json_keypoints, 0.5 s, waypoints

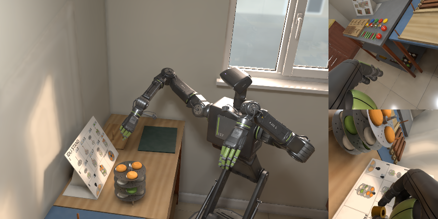R 429 -485 207, 25 -43 -87, 85 53 -1, 7, tips 15 31 124, 15 61 126, 7 44 67, -10 42 59, -21 40 54. L 502 202 422, 0 0 -100, -100 0 0, 96, tips 15 12 123, 21 -106 124, 4 -106 125, -13 -107 122, -28 -104 102. Base. Camera 1535 669 1194, -70 -55 -45, -63 78 3
{"right": {"points": [398.6, -433.2, 311.1, 417.7, -491.8, 207.2, 440.3, -477.8, 206.9], "thumb": [15.3, 30.7, 124.3], "index": [15.4, 60.7, 126.0], "middle": [6.6, 43.9, 66.7], "ring": [-10.0, 41.9, 59.5], "little": [-21.3, 40.0, 54.1]}, "left": {"points": [502.2, 202.0, 542.4, 443.9, 202.0, 422.6, 559.9, 202.2, 422.2], "thumb": [15.1, 12.0, 123.1], "index": [21.1, -105.7, 124.2], "middle": [4.0, -106.2, 125.3], "ring": [-12.5, -106.9, 121.5], "little": [-28.1, -104.4, 102.2]}, "base": [0.0, 0.0, 0.000]}

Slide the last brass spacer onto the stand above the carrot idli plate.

{"right": {"points": [527.8, -284.3, 336.4, 549.0, -340.9, 232.3, 566.2, -330.8, 232.2], "thumb": [16.4, 36.9, 122.4], "index": [16.5, 55.7, 124.4], "middle": [6.5, 43.9, 67.5], "ring": [-10.2, 42.1, 59.2], "little": [-20.9, 40.0, 54.0]}, "left": {"points": [502.5, 202.5, 542.4, 444.2, 202.4, 422.5, 560.2, 202.6, 422.2]}, "base": [0.1, 0.0, 0.000]}
